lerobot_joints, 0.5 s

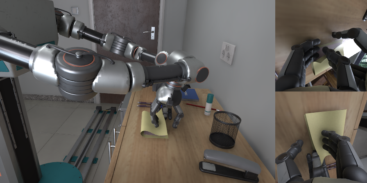R joints 72 13 -70 46 -106 100 31, 635 -113 28, -23 0 -97, -97 0 23, 53, tips 0 -60 142, 23 10 147, 0 10 147, -23 10 147. L joints 68 11 -76 52 -86 63 -59, 657 -57 22, 2 -54 -84, -1 -84 54, 7, tips 0 12 145, 23 -11 146, 0 -12 147, -23 -12 146. Torso joints 651. Base. Camera 597 -719 397, -7 92 -38, 100 9 2
{"right_j1.pos": 72.1, "right_j2.pos": 12.5, "right_j3.pos": -70.2, "right_j4.pos": 45.9, "right_j5.pos": -106.1, "right_j6.pos": 100.4, "right_j7.pos": 31.2, "right_grip.pos": 42, "right_thumb_x.pos": 0.0, "right_thumb_y.pos": -59.8, "right_thumb_z.pos": 142.3, "right_index_x.pos": 23.0, "right_index_y.pos": 9.9, "right_index_z.pos": 146.6, "right_middle_x.pos": 0.0, "right_middle_y.pos": 10.5, "right_middle_z.pos": 147.0, "right_ring_x.pos": -23.0, "right_ring_y.pos": 10.0, "right_ring_z.pos": 146.7, "left_j1.pos": 68.0, "left_j2.pos": 10.9, "left_j3.pos": -76.5, "left_j4.pos": 51.8, "left_j5.pos": -85.7, "left_j6.pos": 63.1, "left_j7.pos": -58.6, "left_grip.pos": 5, "left_thumb_x.pos": 0.0, "left_thumb_y.pos": 12.4, "left_thumb_z.pos": 144.5, "left_index_x.pos": 23.0, "left_index_y.pos": -11.2, "left_index_z.pos": 146.4, "left_middle_x.pos": 0.0, "left_middle_y.pos": -11.8, "left_middle_z.pos": 146.7, "left_ring_x.pos": -23.0, "left_ring_y.pos": -11.5, "left_ring_z.pos": 146.2, "t1.pos": 651.0, "forward.pos": 0.0, "left.pos": 0.0, "turn_left.pos": 0.0}

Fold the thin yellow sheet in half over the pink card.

{"right_j1.pos": 70.2, "right_j2.pos": 19.3, "right_j3.pos": -71.1, "right_j4.pos": 63.3, "right_j5.pos": -110.5, "right_j6.pos": 93.3, "right_j7.pos": 41.0, "right_grip.pos": 18, "right_thumb_x.pos": 0.0, "right_thumb_y.pos": -35.1, "right_thumb_z.pos": 145.1, "right_index_x.pos": 23.0, "right_index_y.pos": 9.8, "right_index_z.pos": 146.7, "right_middle_x.pos": 0.0, "right_middle_y.pos": 10.1, "right_middle_z.pos": 146.9, "right_ring_x.pos": -23.0, "right_ring_y.pos": 9.5, "right_ring_z.pos": 147.0, "left_j1.pos": 67.8, "left_j2.pos": 10.9, "left_j3.pos": -76.6, "left_j4.pos": 51.6, "left_j5.pos": -85.8, "left_j6.pos": 62.9, "left_j7.pos": -59.0, "left_grip.pos": 7, "left_thumb_x.pos": 0.0, "left_thumb_y.pos": 12.6, "left_thumb_z.pos": 145.0, "left_index_x.pos": 23.0, "left_index_y.pos": -11.1, "left_index_z.pos": 146.8, "left_middle_x.pos": 0.0, "left_middle_y.pos": -13.6, "left_middle_z.pos": 147.8, "left_ring_x.pos": -23.0, "left_ring_y.pos": -24.9, "left_ring_z.pos": 149.7, "t1.pos": 650.6, "forward.pos": 0.1, "left.pos": 0.0, "turn_left.pos": 0.0}
